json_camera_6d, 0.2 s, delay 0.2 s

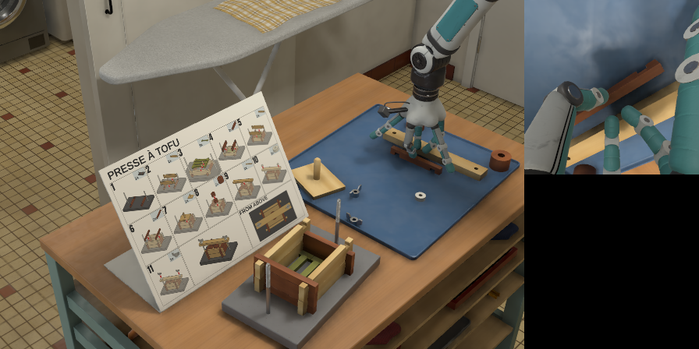R 379 -62 1859, 1 81 58, 68 -43 59, 23, tips 0 -20 147, 108 -35 133, 12 16 147, -11 16 146, -111 -36 130. Base. Camera 1086, -1 -81 -59
{"arm": {"position": [0.379, -0.062, 1.859], "rotation": [-0.734, -0.390, 0.555, 0.679, -0.433, 0.593], "gripper": 0.023, "thumb": [0.000, -0.020, 0.147], "index": [0.108, -0.035, 0.133], "middle": [0.012, 0.016, 0.147], "ring": [-0.011, 0.016, 0.146], "little": [-0.111, -0.036, 0.130]}, "base": [0.000, 0.000, 0.000]}

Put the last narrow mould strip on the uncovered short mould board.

{"arm": {"position": [0.379, -0.056, 1.862], "rotation": [-0.734, -0.391, 0.555, 0.679, -0.433, 0.593], "gripper": 0.023, "thumb": [0.000, -0.020, 0.146], "index": [0.112, -0.036, 0.129], "middle": [0.011, 0.016, 0.146], "ring": [-0.012, 0.016, 0.146], "little": [-0.113, -0.037, 0.128]}, "base": [0.000, 0.000, 0.000]}
